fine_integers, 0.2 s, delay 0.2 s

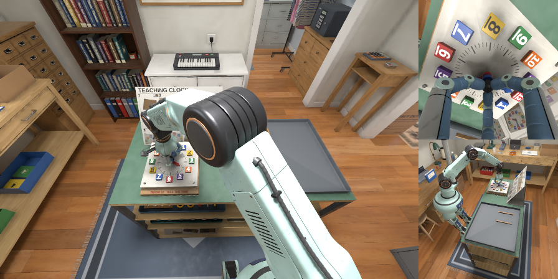R 456 382 84, 3 -1 -100, 99 11 3, 12, tips 0 -15 132, 13 6 132, -12 6 132. Base. Head 0 50. Camera 47 210 702, 64 0 -77, 0 -100 0
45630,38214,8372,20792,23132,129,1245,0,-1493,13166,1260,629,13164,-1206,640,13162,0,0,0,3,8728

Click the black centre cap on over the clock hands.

45585,38222,7742,20788,23130,141,0,0,-669,12653,225,-116,12366,-274,-8,12537,0,1,0,16,8731
